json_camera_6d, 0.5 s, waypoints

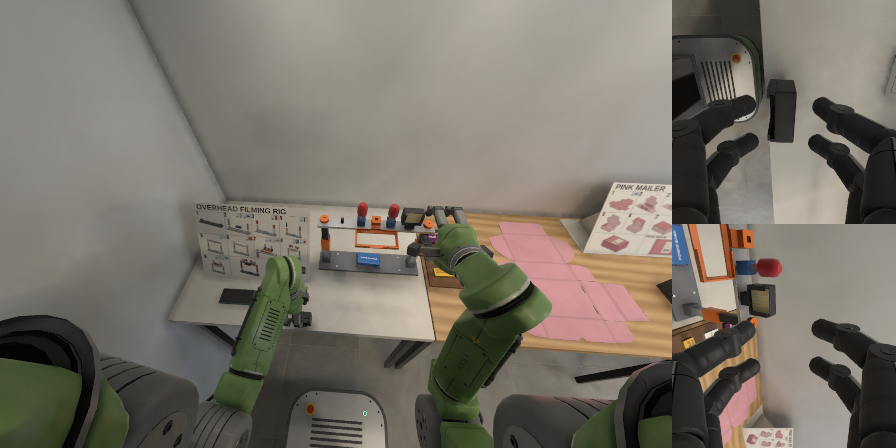R 224 7 536, 6 -35 94, 1 -94 -35, 45, tips 18 -31 147, 18 31 147, -18 31 147, -18 -30 147. L -124 276 758, 0 64 77, 11 -77 63, 46, tips 18 31 146, 18 -31 147, -18 -31 147, -18 31 147. Base. Camera 1668, 0 -64 -77
{"right": {"position": [0.224, 0.007, 0.536], "rotation": [-0.998, -0.033, 0.056, 0.011, -0.937, -0.349], "gripper": 0.045, "thumb": [0.018, -0.031, 0.147], "index": [0.018, 0.031, 0.147], "middle": [-0.018, 0.031, 0.147], "ring": [-0.018, -0.030, 0.147]}, "left": {"position": [-0.124, 0.276, 0.758], "rotation": [-0.994, -0.079, 0.070, 0.105, -0.767, 0.632], "gripper": 0.046, "thumb": [0.018, 0.031, 0.146], "index": [0.018, -0.031, 0.147], "middle": [-0.018, -0.031, 0.147], "ring": [-0.018, 0.031, 0.147]}, "base": [0.000, 0.000, 0.000]}

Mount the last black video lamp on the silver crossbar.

{"right": {"position": [0.224, 0.007, 0.536], "rotation": [-0.998, -0.033, 0.056, 0.011, -0.937, -0.349], "gripper": 0.046, "thumb": [0.019, -0.030, 0.147], "index": [0.018, 0.031, 0.147], "middle": [-0.018, 0.031, 0.147], "ring": [-0.018, -0.030, 0.147]}, "left": {"position": [-0.120, 0.305, 0.793], "rotation": [-0.993, -0.085, 0.077, 0.114, -0.766, 0.632], "gripper": 0.046, "thumb": [0.018, 0.030, 0.146], "index": [0.018, -0.031, 0.147], "middle": [-0.018, -0.031, 0.147], "ring": [-0.018, 0.030, 0.147]}, "base": [0.000, 0.000, 0.000]}
